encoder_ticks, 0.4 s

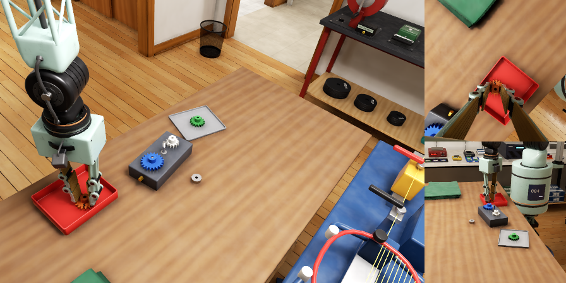R joints 54 35 144 1 2 -87, 304 -373 42, 0 0 -100, -54 84 1, 34. Torso joints 162. Camera 73 -873 736, 61 39 -68, 64 -76 13
2659,2441,3684,2056,2070,1058,34,162

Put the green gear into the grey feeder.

2647,2354,3662,2049,2178,1078,44,162
